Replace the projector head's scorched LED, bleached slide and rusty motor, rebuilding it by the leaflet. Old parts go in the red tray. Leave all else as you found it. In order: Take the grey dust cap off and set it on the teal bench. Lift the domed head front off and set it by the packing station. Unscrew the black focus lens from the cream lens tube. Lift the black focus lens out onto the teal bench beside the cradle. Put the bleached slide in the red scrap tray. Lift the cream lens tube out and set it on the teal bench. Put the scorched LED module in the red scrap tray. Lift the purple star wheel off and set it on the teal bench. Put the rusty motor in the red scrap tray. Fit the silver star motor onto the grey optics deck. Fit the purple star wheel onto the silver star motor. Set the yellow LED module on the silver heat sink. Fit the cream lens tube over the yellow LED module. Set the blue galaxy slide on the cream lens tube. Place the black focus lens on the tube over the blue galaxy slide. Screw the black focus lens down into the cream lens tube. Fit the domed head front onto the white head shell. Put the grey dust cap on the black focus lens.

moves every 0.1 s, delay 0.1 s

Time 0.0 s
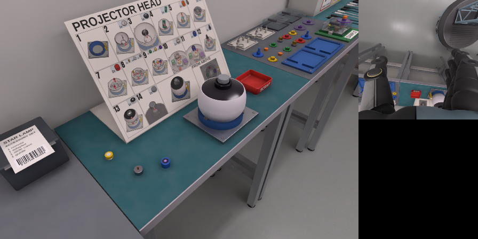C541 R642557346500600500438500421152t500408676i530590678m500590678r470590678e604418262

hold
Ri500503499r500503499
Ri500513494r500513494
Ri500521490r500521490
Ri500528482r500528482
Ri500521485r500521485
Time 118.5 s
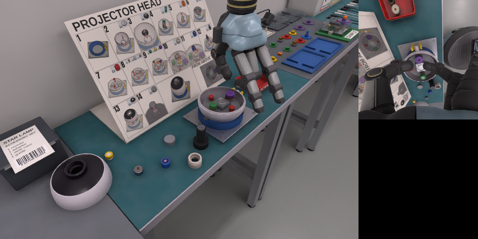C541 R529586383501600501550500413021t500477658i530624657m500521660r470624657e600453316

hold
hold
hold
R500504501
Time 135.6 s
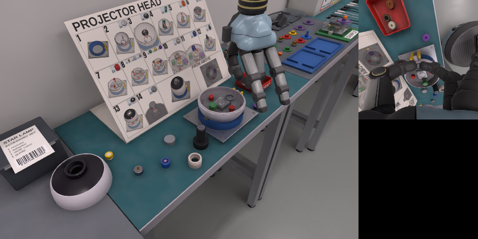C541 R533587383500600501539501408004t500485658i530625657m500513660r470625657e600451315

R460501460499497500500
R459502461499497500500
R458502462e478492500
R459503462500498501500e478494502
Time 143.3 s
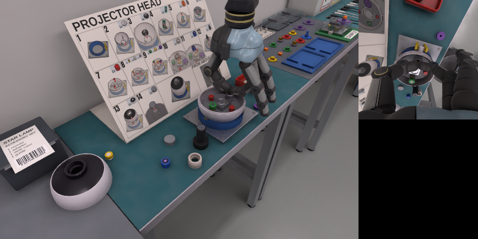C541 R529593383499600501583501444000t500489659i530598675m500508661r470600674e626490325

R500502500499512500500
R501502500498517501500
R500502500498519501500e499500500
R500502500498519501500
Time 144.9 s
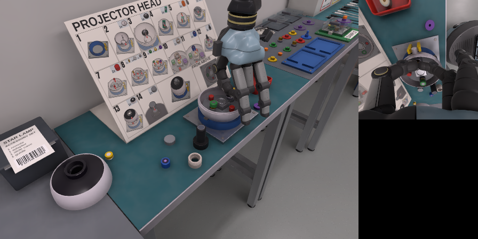C541 R530594383496600496549499413000t500489659i530597676m500508661r470599675e625488325

R499501499500499500500
hold
hold
R499502500500492500500e501507502
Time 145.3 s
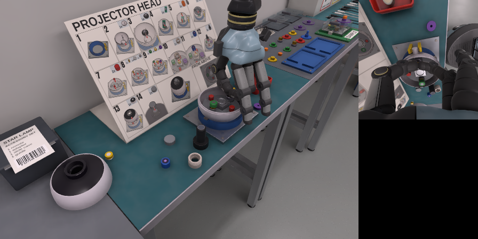C541 R530594383496600497551499414000t500489659i530597676m500508661r470599675e625488325

R499503500500484500500
R500503500500480500500
R500503499500482500500
R500502499500495500500e500505502
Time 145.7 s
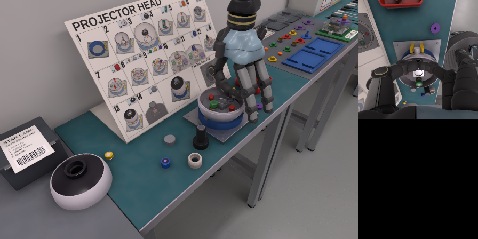C541 R530594383497600496567499426000t500489659i530597676m500508661r470599675e625491326

R500502499500510500500e499501501
R500502500500518500500
R500502500500519500500
R500502500499518500500
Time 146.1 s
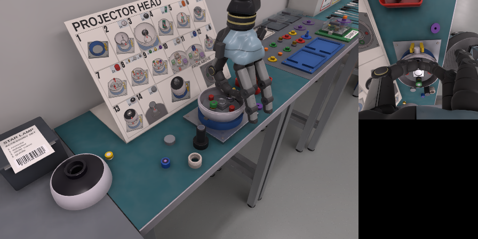C541 R529594383496600497557500418000t500489659i530597676m500508661r470599675e625489325

R500502500499514500500
R501503500500501499500e500503501
R501503500500489499500
R500502500499482500500
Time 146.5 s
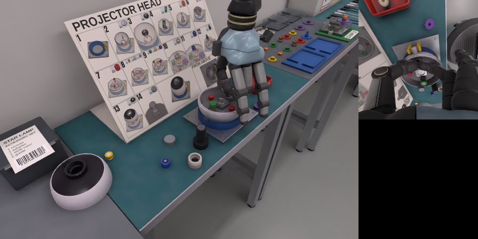C541 R529594383496600498548500412000t500489659i530597676m500508661r470599675e625489325

R500502499499482500500
R500502499499495499500
R500502499499508499500
R500502500500510500500e499501501
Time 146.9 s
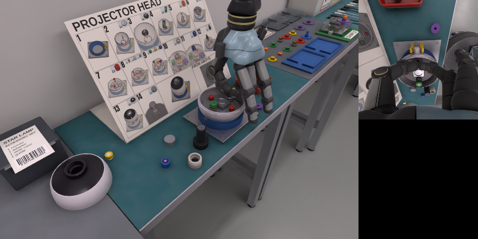C541 R529594383497600497559499419000t500489659i530597676m500508661r470599675e625489325

hold
hold
hold
R500500500500500500500
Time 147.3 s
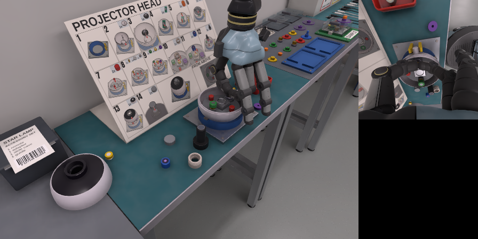C541 R529594383496600497554500416000t500489659i530597676m500508661r470599675e625489325

hold
hold
hold
Rt500515490i500499500m500478485r500499500
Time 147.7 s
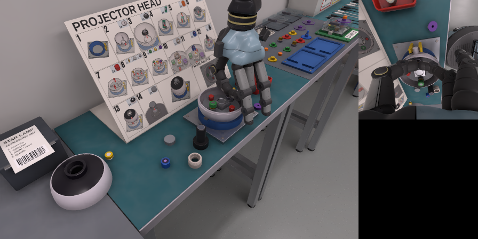C541 R529594383496600497554500416000t500489659i530597676m500508661r470599675e626489325

R500501500t500503499i500499500m500495498r500499500
R500502500499500499500t500499500i500501500m500500501r500501500
Ri500501500m500501500r500501500
Rt500498500m500502500
Rt500497500m500502499
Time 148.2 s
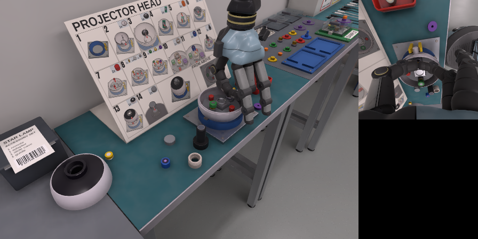C541 R529594383497600497554499416000t500489658i530597676m500509661r470599675e625489325

Rt500493500m500505499
Rt500491500i500512493m500506499r500511493
Rt500491501i500516491m500504500r500514491
Rt500493501i500516490m500502500r500515490
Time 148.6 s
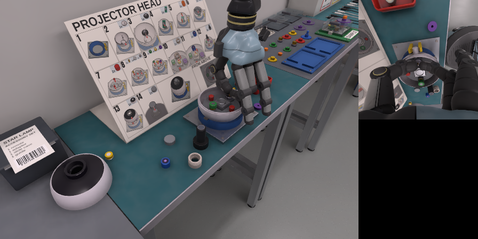C541 R530594383497600497554499416006t500484657i530602673m500514660r470603673e625489325

Rt500495501i500514490r500515489
Ri500507494r500513490
Ri500508494
Rt500497502r500505496
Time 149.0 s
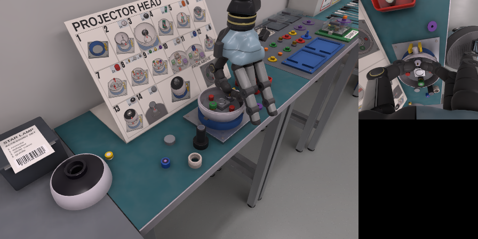C541 R530594382497600497554499416009t500482656i530614666m500514660r470621660e625489325

Ri500507495
Rt500497503i500505496r500501499
R500499501t500493503i500505495m500504500
R500494500t500489503i500505496m500507500
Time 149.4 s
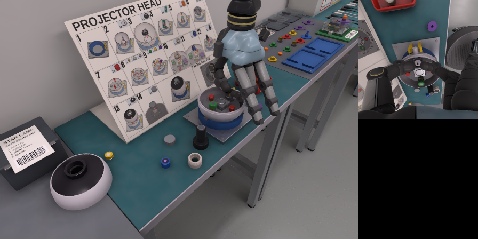C541 R530594382497600497554499416010t500481657i530621661m500514660r470624658e625489325

R504489501t500488502m500507500
R513485502t500494501
R527488505501501499500t500501499e515494487
R540497507502502499500t500504499e522498483
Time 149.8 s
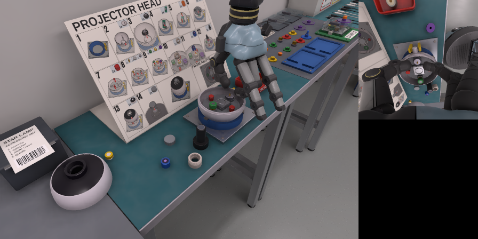C541 R533589383497600497554499416027t500471659i530625657m500521660r470624657e628486322

R545510507502502498500e524502483
R538522506e518508490
R525528504501501498500e511512497
R512525502
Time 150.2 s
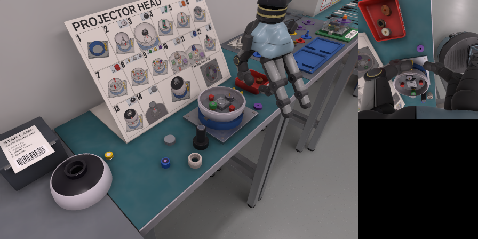C541 R549595386499600499552500414023t500475658i530625657m500522660r470624657e636489318

R504517500501501499500
hold
hold
hold
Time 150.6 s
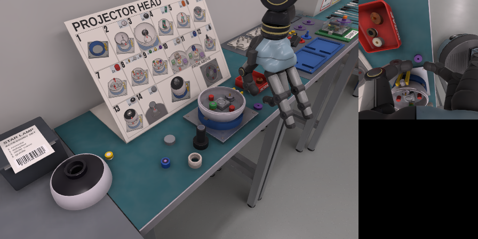C541 R551601387500600500551500414023t500475658i530625657m500522660r470624657e636491318

R500500500
R500502500
R500505500
R500510499
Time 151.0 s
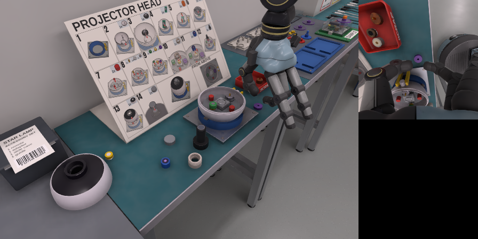C541 R551601387500600500551500414023t500475658i530625657m500522660r470624657e636491318

R500514499
R499515499
R499512500500501500500e500508503
R500508500t500502500m500497500e501507502
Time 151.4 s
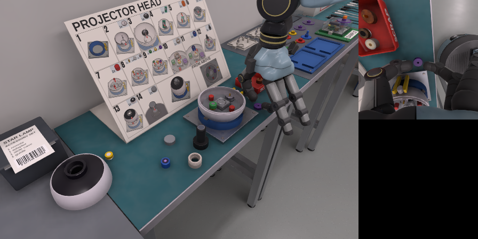C541 R551607386500600500550500414023t500475658i530625657m500522660r470624657e635494320

R501503499500500500500t500505500m500495500
Rm500495500
Rt500504500m500495500
R500500500t500499499m500498499
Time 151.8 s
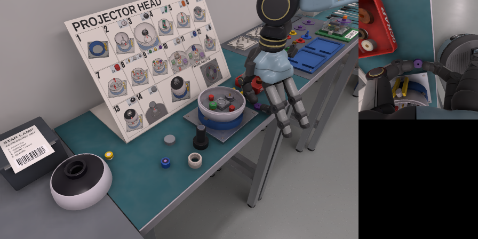C541 R551608386500600500550500414016t500479658i530625657m500518661r470624657e636495320

Rt500501498i500497502m500495497r500497502
Ri500494505r500493506
Rt500503499i500493506m500495498r500492506
Rt500504499i500492506m500495498r500493506
R500498500i500492506m500494498r500492506
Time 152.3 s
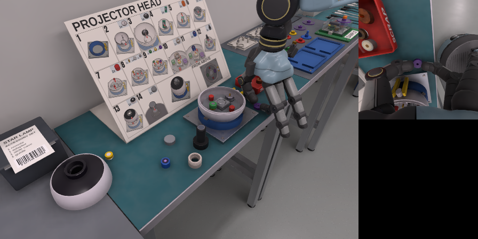C541 R551608386500600500550500414016t500478658i530618663m500517660r470617663e636495320

R500493500t500505498i500492506m500493497r500492505
R499484500i500492505m500492497r500492505
R499471500t500506497i500492505r500492505e501485493
R498460500i500492505r500492505e501479490
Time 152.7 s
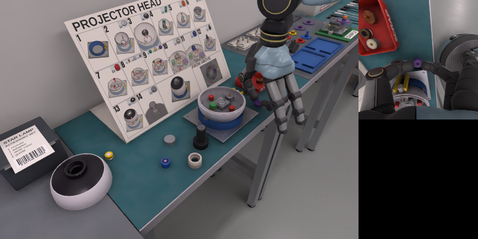C541 R551602386500600500550500414015t500478658i530608669m500517660r470608669e636491318

R496452499i500492505m500492496r500492505e499476490
R490450498i500492505r500492504e496475491
R485452497i500494503r500493504e491476494
R478462496e487480499
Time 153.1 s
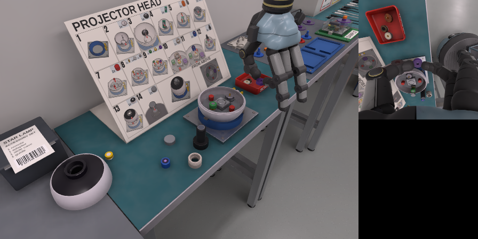C541 R548582386500600500550500414015t500478658i530599675m500517660r470598675e634481315

R470478495500499500500r500496502e483488507
R465497495i500498501e480497514
R465513494e480505518
R470520494i500497501e482509518
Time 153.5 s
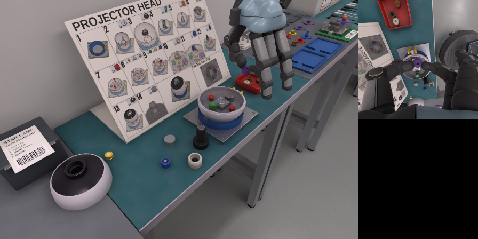C541 R535578383500600500551500414015t500478658i530597676m500517660r470594677e627478319

R480518496e488508513
R490512498e494506507
R497506499
R500502500
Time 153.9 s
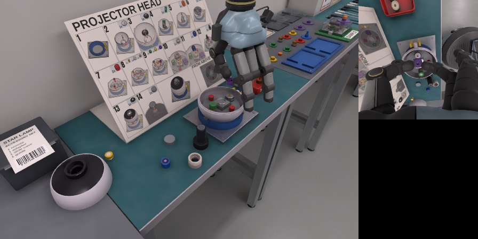C541 R529584382500600500551500414015t500478658i530594676m500517660r470594677e623481323

hold
hold
R500504500
R500509500
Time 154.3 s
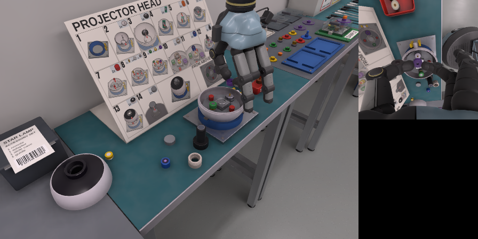C541 R529584382500600500551500414015t500478658i530594676m500517660r470594677e623481323

R501516500
R501518501
R501515500
R500510500
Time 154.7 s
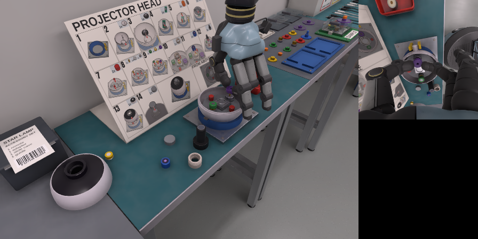C541 R530591382500600500551500414015t500478658i530595676m500517660r470594677e623484324

R499506500e501506502
R500505500
R500503500
hold
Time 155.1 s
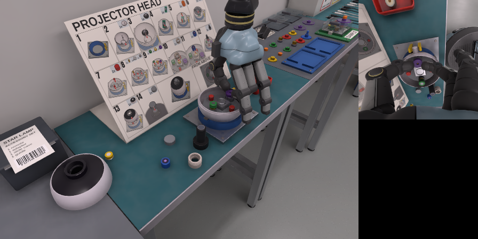C541 R530593382500600500551500414015t500478658i530595676m500517660r470594677e623486325

hold
hold
Rt500503499m500496498
Rt500500499m500499500
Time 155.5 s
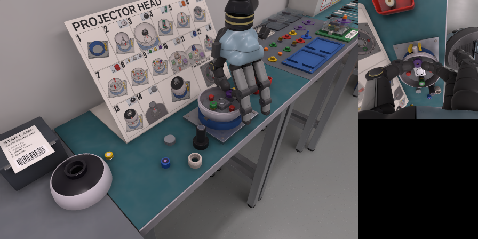C541 R529593382500600500551500414015t500478658i530595676m500517660r470594677e623486325

Rt500499500m500501500
hold
Rt500498500m500502500
Rt500496500i500512494m500505500r500513493
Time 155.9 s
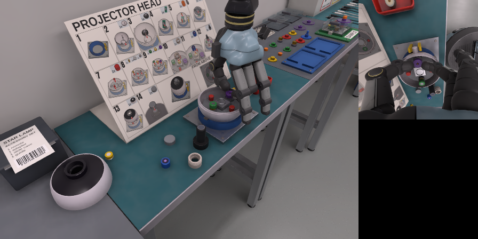C541 R529593382500600500551500414016t500478658i530595676m500518661r470594677e623486325

Rt500498500i500517491r500517491
Ri500517490r500517490
Ri500516489r500516489
Ri500515489r500514489
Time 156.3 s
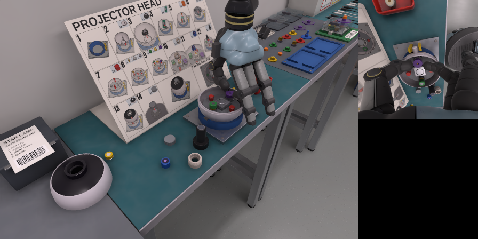C541 R529593382500600500551500414023t500476658i530610668m500522661r470611668e623486325

Rr500511491
Ri500507494r500507494
Ri500502498
hold
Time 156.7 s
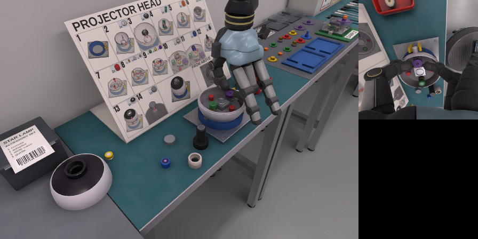C541 R529593382500600500551500414023t500476658i530622659m500522661r470623658e623486325

R500497500t500501500m500498499
R499491499t500503499i500501499m500495498r500497503
R493486493t500501500i500503497m500499499r500501500
R483485483500499500500t500502499i500502498m500497499r500499501e494489499
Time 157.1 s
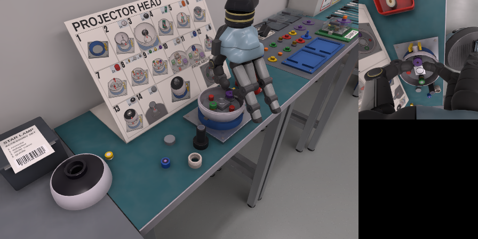C541 R529590381500600500551500414019t500477658i530621661m500519659r470623658e623484324

R472487475500497500500t500500501i500505496m500501501r500502498e489490502
R463492470500495500500r500501499e482492507
R457496468500494500500e475494511
R453499469500493500500e471497514
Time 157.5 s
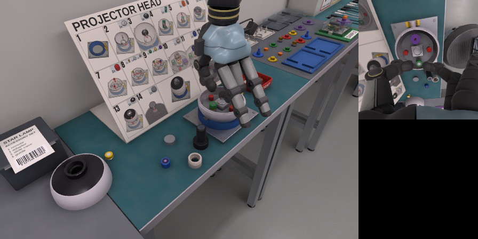C541 R515586370500600501556501417020t500477658i530624657m500520660r470625657e616480326

R452501471499493500500e468500516
R451503473499493500500t500500499e465502517
R451505475500494500500e462503517
R450506476500494500500e460505517
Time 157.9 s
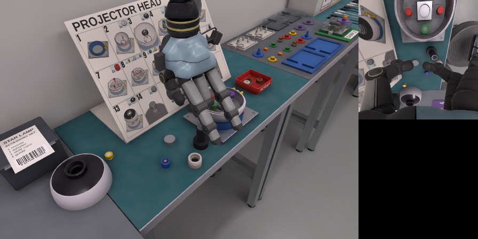C541 R495587358501600501564500423020t500477658i530625656m500520660r470625657e601480333

R449507478500494501500e458507517
R448508481500493501500e456509516
R448509483500493501500e454511515
R448511484500493500500e453513514
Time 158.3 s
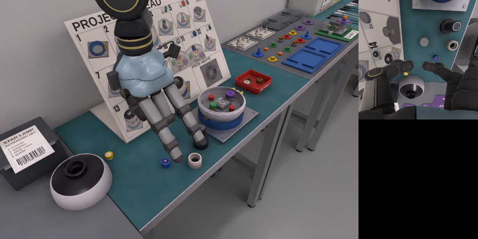C541 R474591350500600500570500429020t500477658i530625656m500520660r470625657e583483339

R451514487500494500500e454515513
R456518489500494500500e458517511
R466518493500495501500
R480516496500497501500
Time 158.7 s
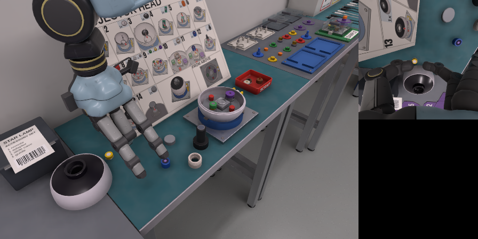C541 R456598345501600500576499435020t500477658i530625656m500520660r470625657e565490344

R492511499
R498505500
hold
hold
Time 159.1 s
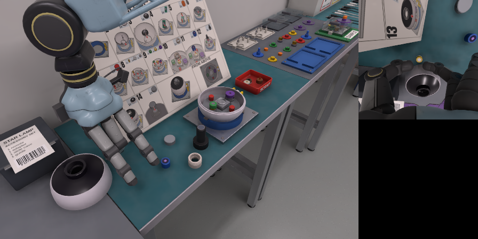C541 R454601345500600500577500436020t500477658i530625656m500520660r470625657e563491345

hold
R501504499
R501508498
R501512497
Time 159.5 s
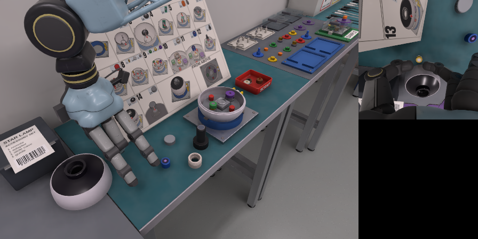C541 R454602344500600500577500436020t500477658i530625656m500520660r470625657e563492345

R501514497e500509503
R502513498
R501509500t500502500m500498500
R500504500t500505500m500495500
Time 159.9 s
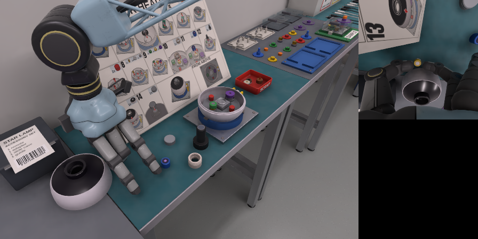C541 R455607344500600500577500436019t500477658i530625656m500520660r470625657e562495346

hold
Rt500504500m500495500
Rt500503500m500495500
Rt500499500i500499501m500498499
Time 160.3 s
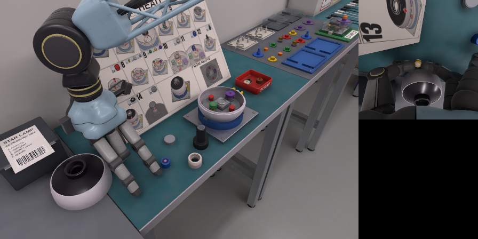C541 R454607343500600500577500436011t500481658i530625656m500516661r470625657e562495346

Rt500501498i500496503m500496497r500496503
Rt500502498i500493506m500495497r500493506
Ri500493506m500496498r500493506
R500499500t500504498i500492506m500495498r500492506
